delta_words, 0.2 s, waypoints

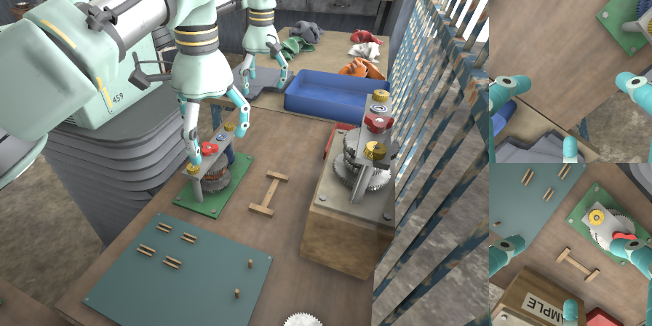R -68 266 378, 0 100 0, 25 0 97, 99, tips 0 -62 147, 48 28 147, -48 28 147. L 38 308 694, 0 100 0, -65 0 -76, 99, tips 0 62 147, 48 -28 147, -48 -28 147. Base. Camera 494, -1 66 75, 100 2 0

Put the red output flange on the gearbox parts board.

R left 3 down 6 away 13 ccw 6 close 19t500508500i490494500m510494500 L left 6 down 1 near 6 cw 11 close 19t500492500i490506500m510506500 B500500500
